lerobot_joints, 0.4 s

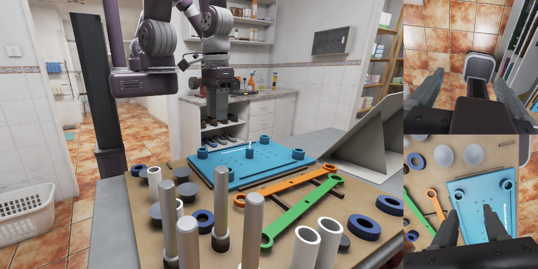R joints 70 12 27 128 5 14 -73, 152 -429 1076, 2 1 -100, 3 100 1, 45. L joints -1 25 9 108 0 38 1, 438 180 1137, 0 0 -100, 0 -100 0, 94. Torso joints 872. Base. Camera -108 -884 1192, 40 86 -32, 90 -43 -2
{"right_j1.pos": 70.1, "right_j2.pos": 11.6, "right_j3.pos": 26.8, "right_j4.pos": 127.5, "right_j5.pos": 4.6, "right_j6.pos": 14.5, "right_j7.pos": -73.0, "right_grip.pos": 48, "left_j1.pos": -1.2, "left_j2.pos": 24.6, "left_j3.pos": 9.2, "left_j4.pos": 108.1, "left_j5.pos": 0.1, "left_j6.pos": 38.2, "left_j7.pos": 1.1, "left_grip.pos": 100, "t1.pos": 871.9, "forward.pos": 0.0, "left.pos": 0.0, "turn_left.pos": 0.0}

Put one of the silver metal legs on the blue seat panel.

{"right_j1.pos": 85.3, "right_j2.pos": 19.8, "right_j3.pos": 23.7, "right_j4.pos": 115.9, "right_j5.pos": 0.6, "right_j6.pos": 20.7, "right_j7.pos": -83.8, "right_grip.pos": 48, "left_j1.pos": -1.2, "left_j2.pos": 24.6, "left_j3.pos": 9.2, "left_j4.pos": 108.1, "left_j5.pos": 0.0, "left_j6.pos": 38.1, "left_j7.pos": 1.2, "left_grip.pos": 100, "t1.pos": 871.9, "forward.pos": 0.0, "left.pos": 0.0, "turn_left.pos": 0.0}
